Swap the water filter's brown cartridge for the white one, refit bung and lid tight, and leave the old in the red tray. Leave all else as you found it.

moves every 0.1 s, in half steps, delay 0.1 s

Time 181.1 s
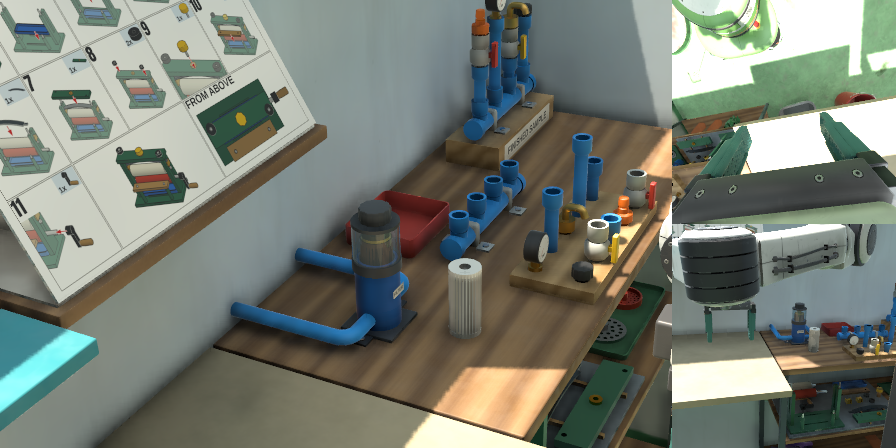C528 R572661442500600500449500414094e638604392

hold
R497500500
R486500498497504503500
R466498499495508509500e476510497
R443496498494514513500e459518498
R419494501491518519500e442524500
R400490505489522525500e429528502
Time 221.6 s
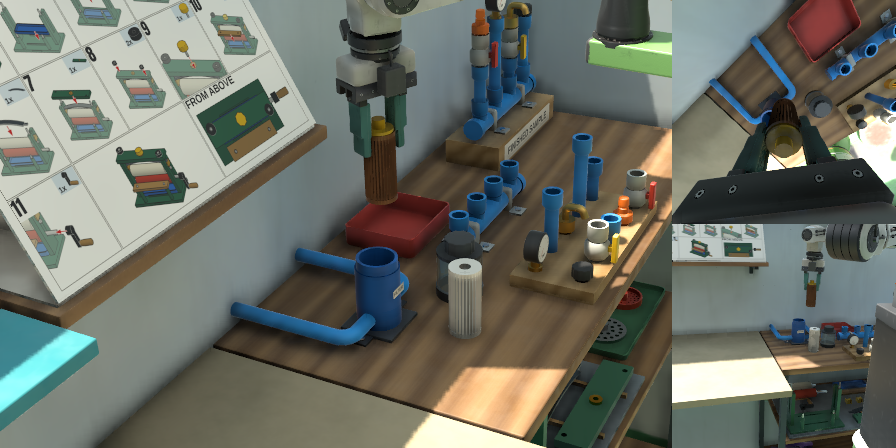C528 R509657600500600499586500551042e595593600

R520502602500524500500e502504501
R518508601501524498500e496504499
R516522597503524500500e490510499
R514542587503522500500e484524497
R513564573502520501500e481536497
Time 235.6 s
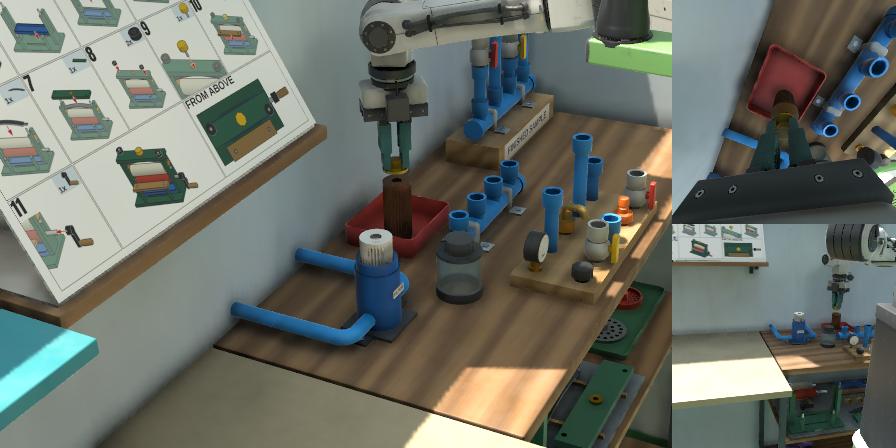C528 R515681638500600500599500513016e590610598

R486456419e525472508
R482472405e516478506
R482486399e514490502
R483496398e504498501
R482498396
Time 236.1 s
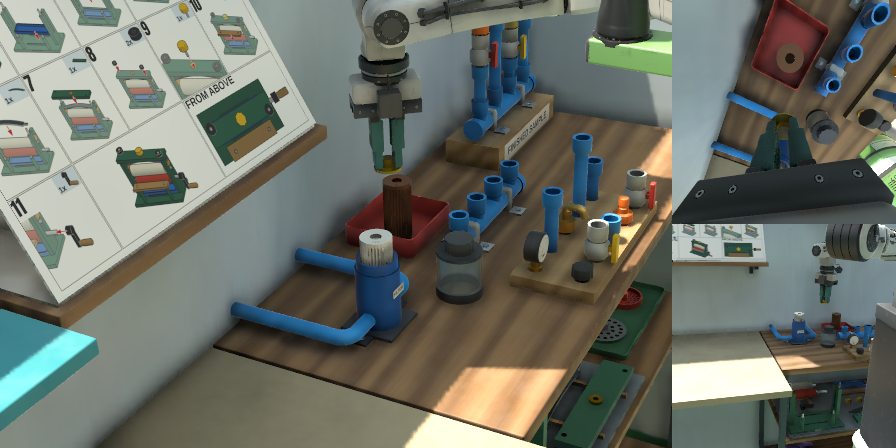C528 R511673616500600500599500513016e595604600

R480502395
R482502396
R484506403e480506496
R484510412e476506495
R489516434
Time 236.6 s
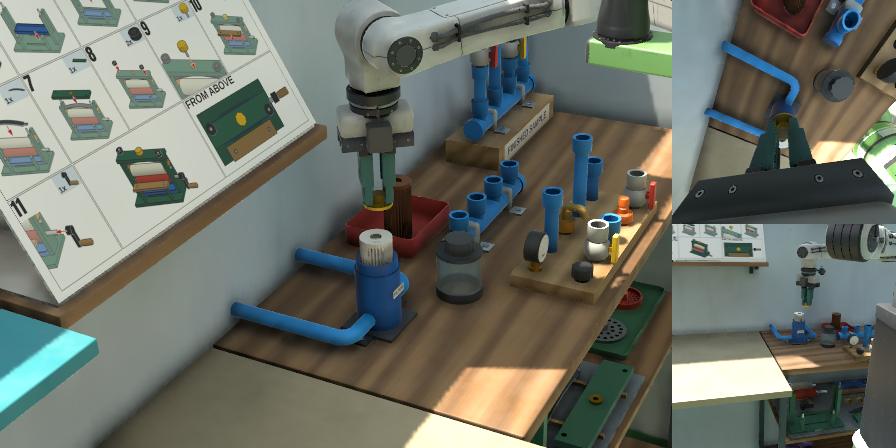C528 R507674589500600500599500513016e593605600

R495520461
R497514482
hold
hold
hold
R502504501
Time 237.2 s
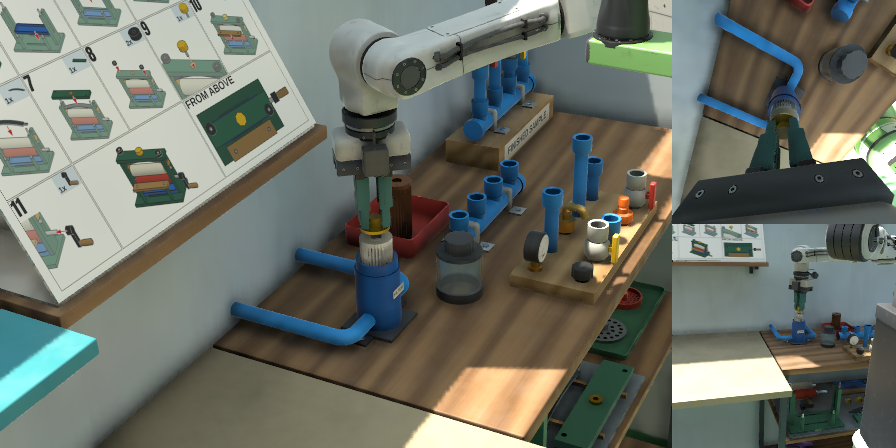C528 R506677581500600500599500513016e589608599

R502510501
R500514500
R500514500
R500514500
R500512500
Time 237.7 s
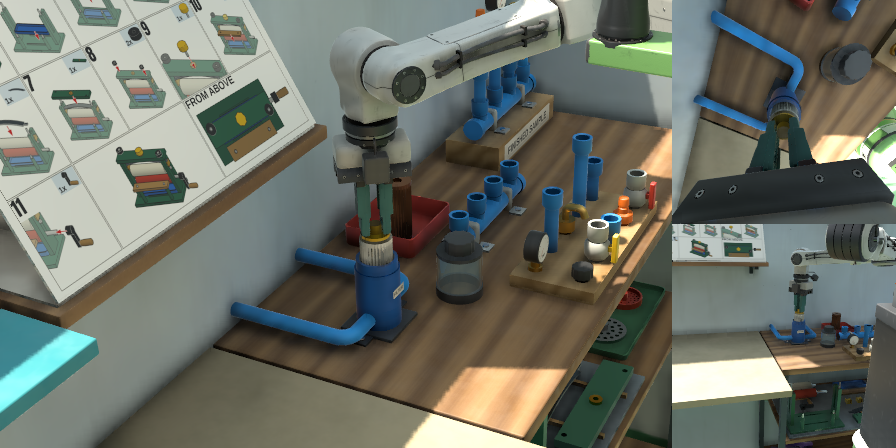C528 R506680581500600500599500513016e589609598

R500510500
R500512500500500500510
R500510500500500500507
R500508500
R500506500
hold
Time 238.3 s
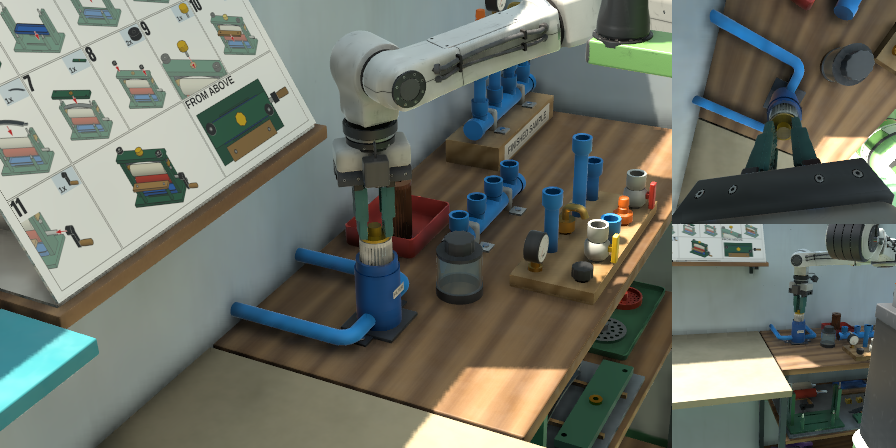C528 R506681582500600500599500513026e589610598

hold
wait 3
R501484498
R503464500500500500536
R507436504e512458508
R518426510
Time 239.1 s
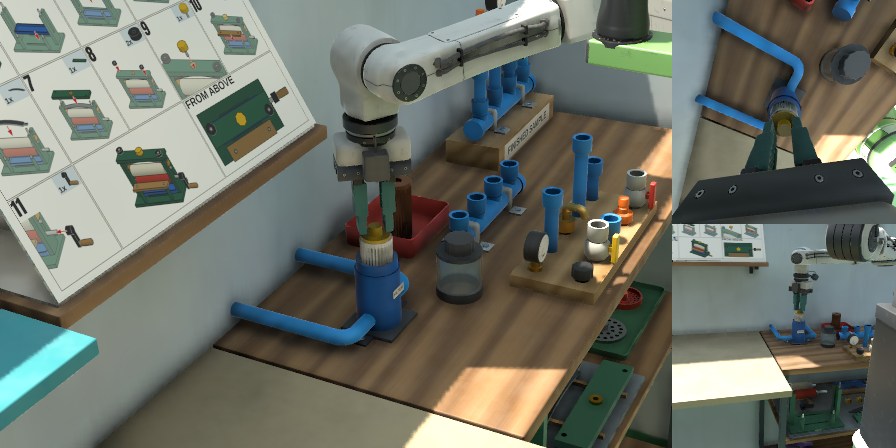C528 R506677582500600500599500513023e590609599

R546440527
R574468543
R588492551e590490510
R587508549e587496504
R580534546
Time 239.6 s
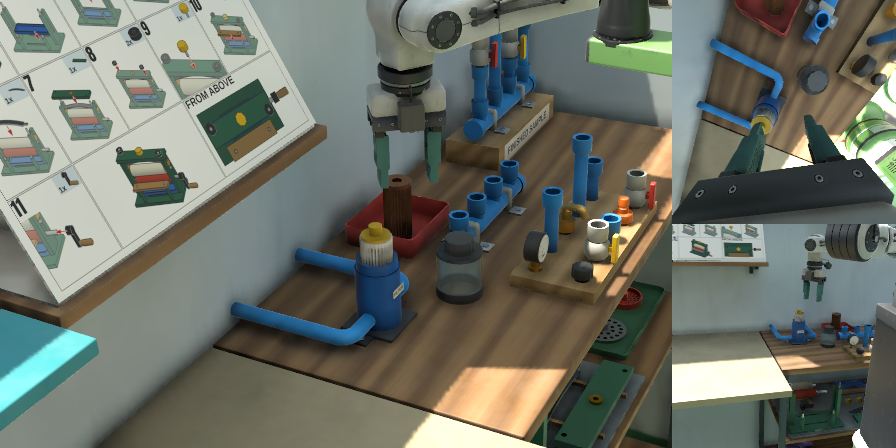C528 R520666590500600500599500513059e605601602

R566560540
R544578525
R525582514
R510568506
R503546503e497520497
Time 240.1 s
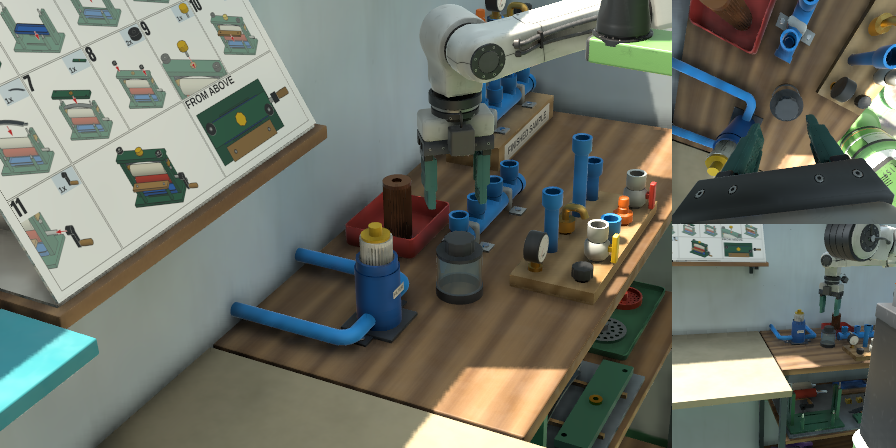C528 R535681599500600500599500513060e620610600

R500522500
hold
R500500500
hold
R500502500
R502510501
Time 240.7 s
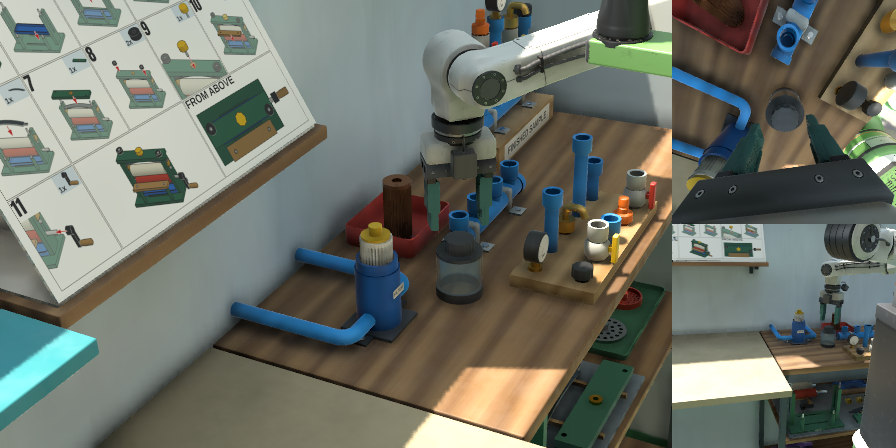C528 R535688599500600500599500513060e619613600

R503522500
R503534500
R501538498
R500532500500502500500
R500522500500502500460
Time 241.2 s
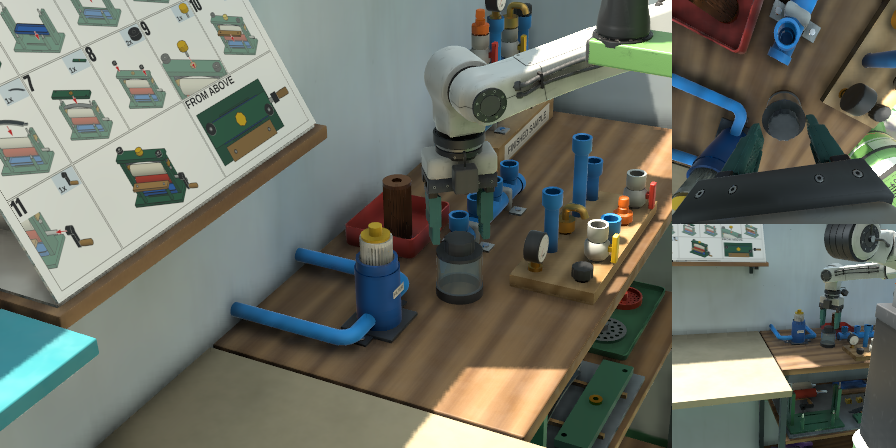C528 R535694599500600500599500513060e619617599

R500510500500500500460
R500502500500498500460
R500500500
R500500500502500501460
R500500500502500501460
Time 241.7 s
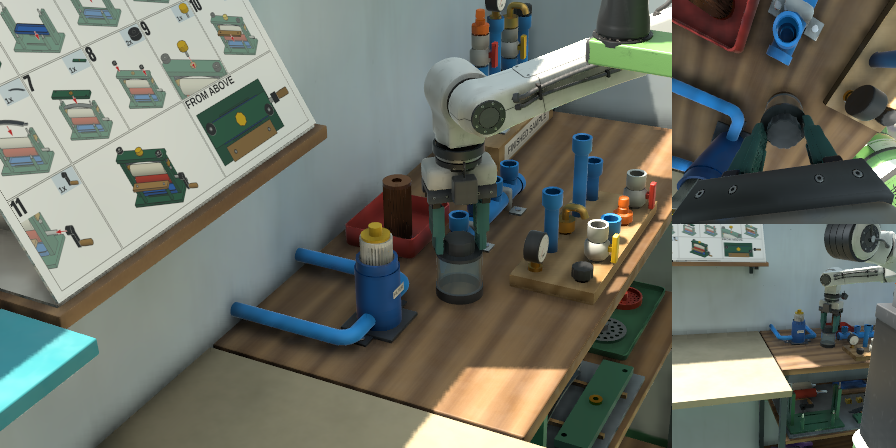C528 R535698599500600500599500513045e619618599

R500500500500500500490
R500500500500500500490
R500500500500500500490
hold
hold
hold
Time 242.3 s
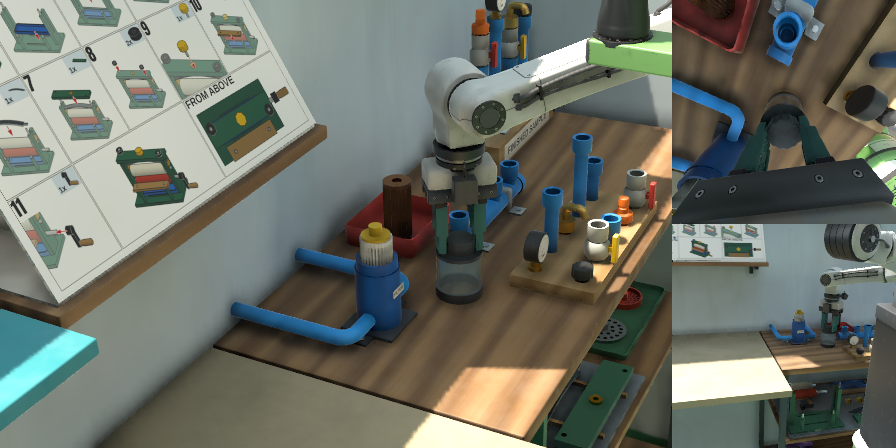C528 R535698599500600500599500513041e619619599

hold
R501482498500498500500
R501460498500494500500
R500432500500488500500
R498414499500482500500e504438511
R497400497500478500500e502434510
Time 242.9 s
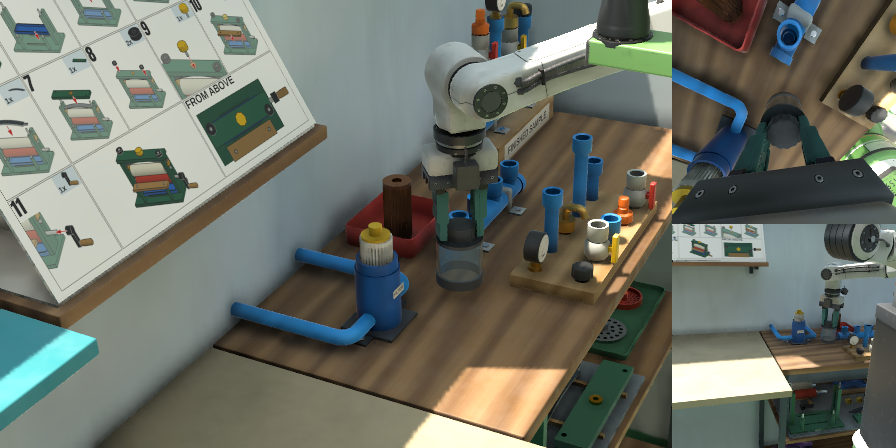C528 R535690599500600500599500517041e620614600

R497396497500474500500e499436507
R494396498500470500500e498432506
R493396496500468500500
R488394492498468499500
R482396490498466499500
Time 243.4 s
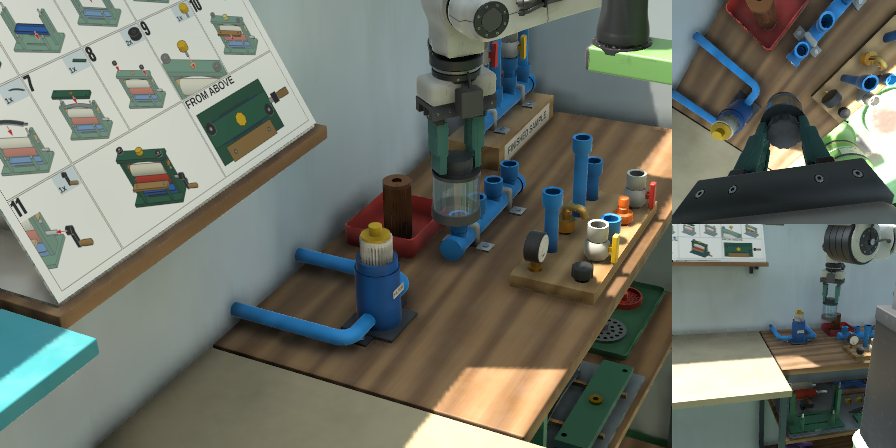C528 R534663598499600500591500541041e620596602

R466410481500466500500e466444499
R451424471500466500500
R434454460500464500500
R419488453500464500500
R412512449500468500500
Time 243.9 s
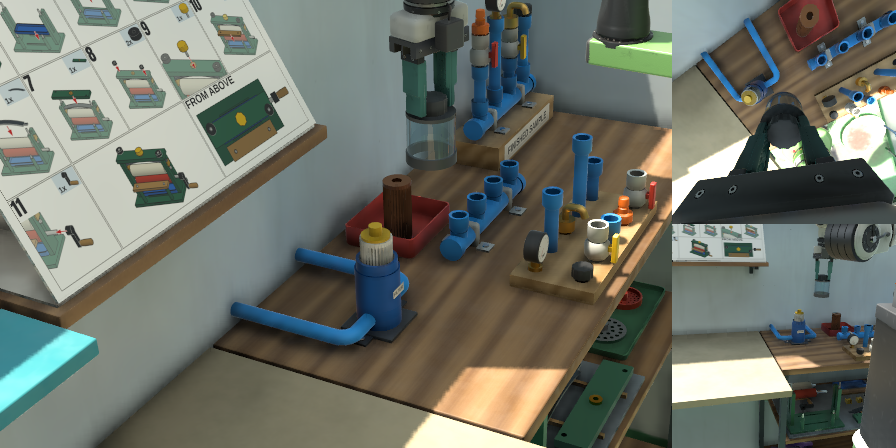C528 R524642592500600500573500568041e609584601

R419528453500470500500e414514492
R444556467500470500500e437528493
R469584481502472501500e466546497
R488596492502476501500
R497590497499482502500
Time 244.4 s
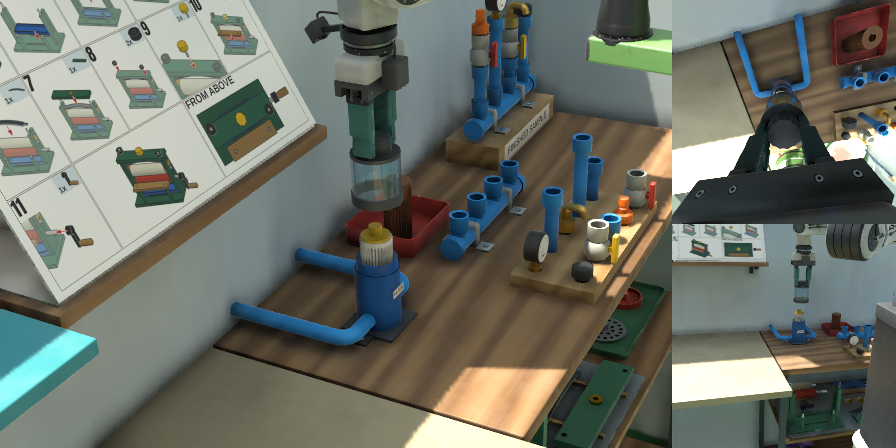C528 R506653582501600500551499586041e590591599

R500568500499488502500
R502548501500492500500
R500522500
R500506500
hold
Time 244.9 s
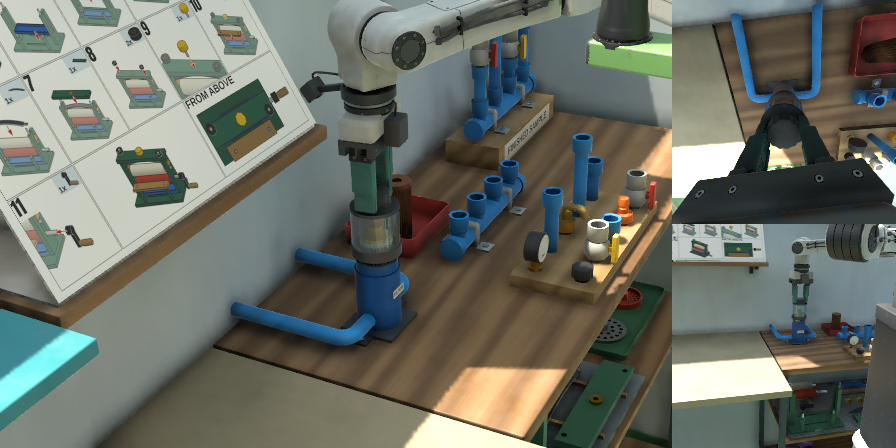C528 R506669581500600500542500591041e589601599

hold
R500504500
R500510500
R500514500
R501512498
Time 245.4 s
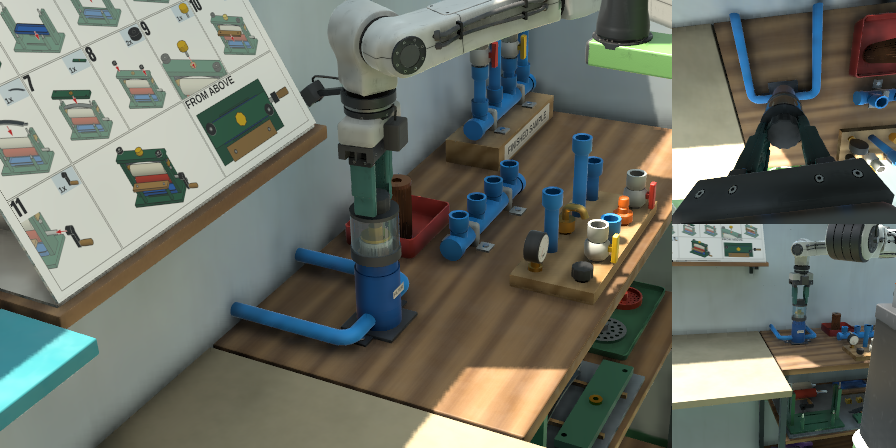C528 R506671582500600500542500591041e589602599

R501510498e500498500
R500506500500508500500
R500502500500548500500
R500502500502594501500
R501502498502618501500e506516500
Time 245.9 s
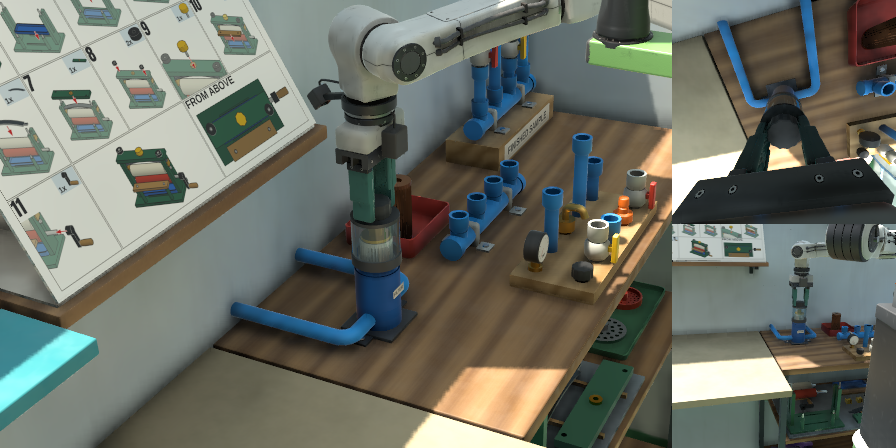C528 R506673582500600500562500579041e589603599

R500502500502624501500
R500502500502624501500e501516498
R500502500502622501500
R500502500502622501500e504518498
R500502500502624501500
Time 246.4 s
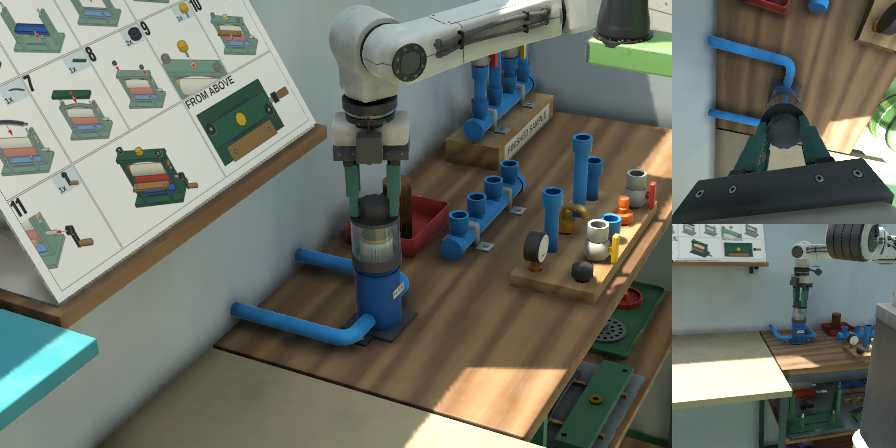C528 R506673582500600500598500480041e590608599

R500502500502624501500e500518497
R500502500502622501500
R498502499502622501500e498522496
R498502499500622500500
R500502500500622500500e498520496
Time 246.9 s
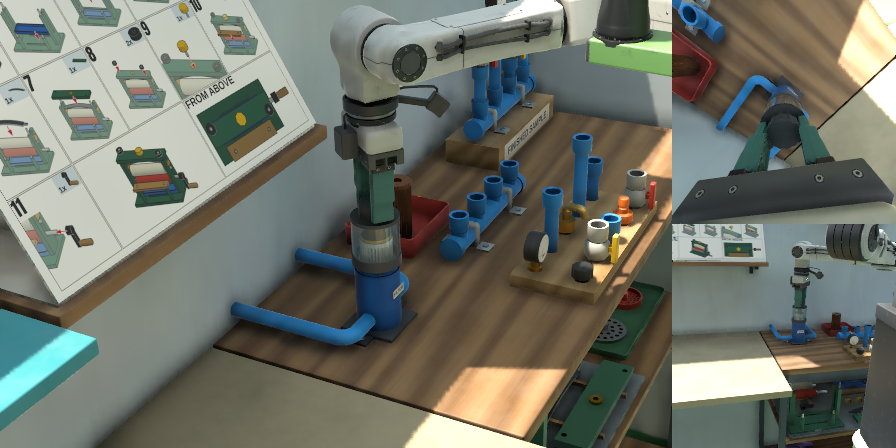C528 R506673581500600500524500403041e591613598

R500502500501622498500
R500502500501624498500
R500502500500624500500e498526493
R500502500500622500500
R500502500500622500500e497526492
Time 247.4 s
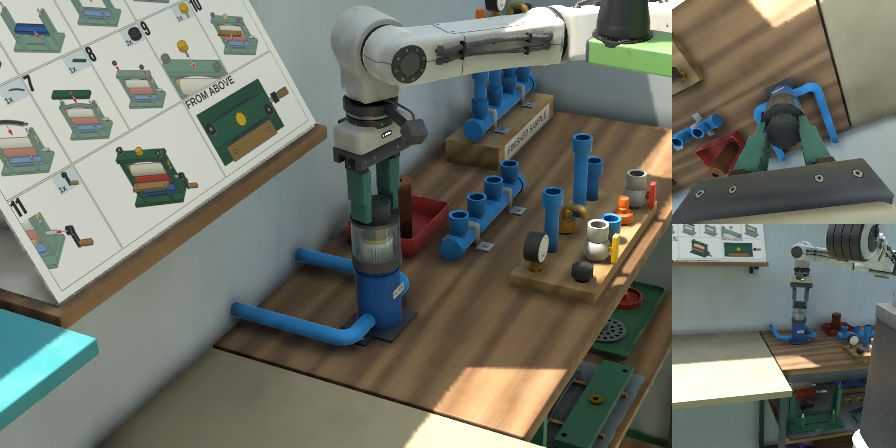C528 R506673581500600500423500436041e591619597

R500500500500622500500
R500502500500622500512e498528490
R500502500500622500500
R500500500500614500500
R500500500500574500500e498518493
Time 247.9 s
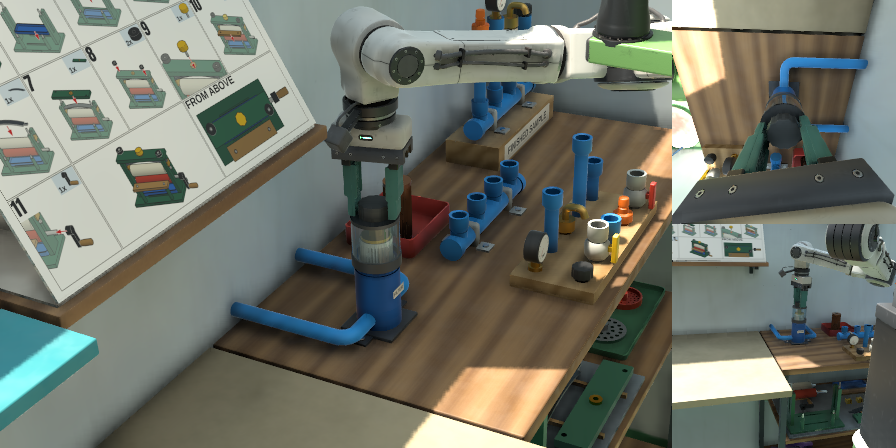C528 R506673581500600500409500541048e590627594

hold
R500500500500504500500
hold
hold
hold
R500498500500450500500
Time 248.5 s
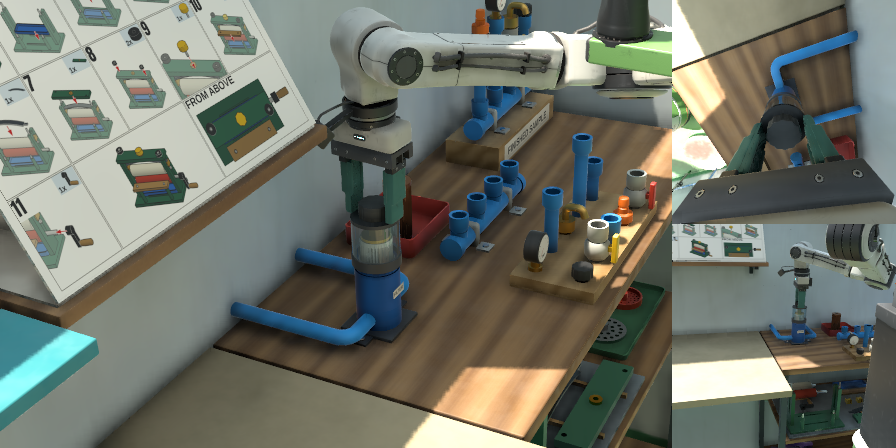C528 R506673581500600500420500560053e590629593

R500498500500400500500e502474510
R502498501500380500500
R502498501500378500500e501468511
R500500500500378500500
R501498498500378500500e498470509
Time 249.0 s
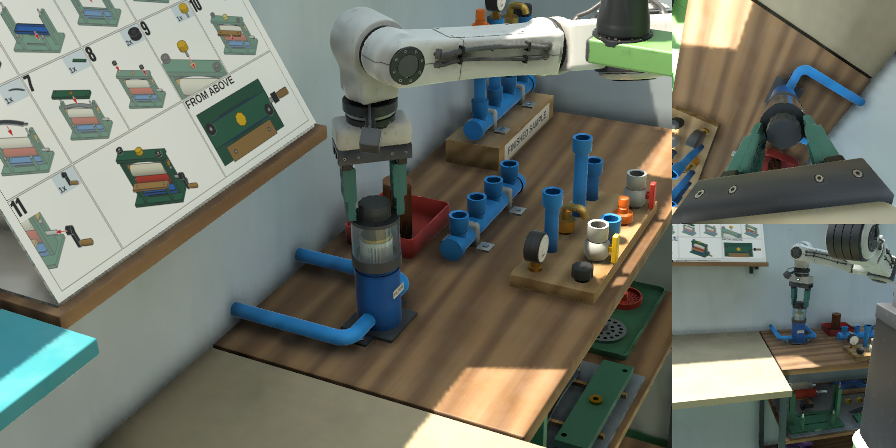C528 R506673582500600500404500473053e591623595

R501498498500378500500
R500498500500378500500e499472507
R500500500500378500500
R500500500500378500500e498472506
R501500498500378500500
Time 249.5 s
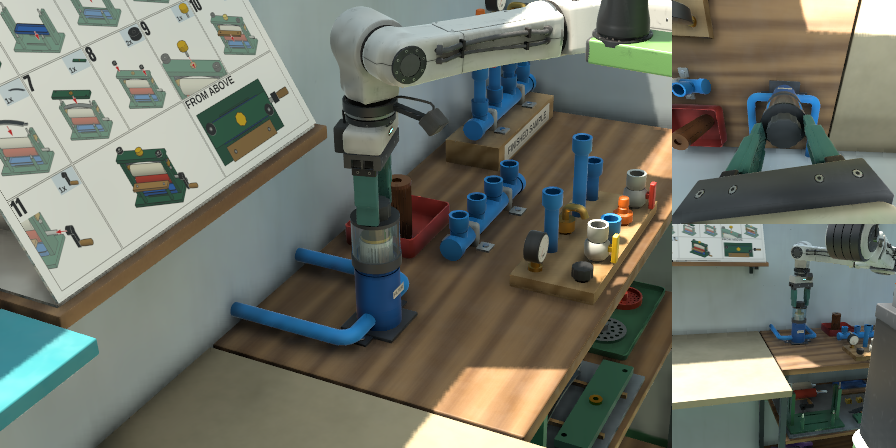C528 R506673582500600500482500402053e591616597

R500498500500378500500
R500498500500378500500e495478503
R500498500500378500500
R500498500500380500500e497478503
R500500500500380500500
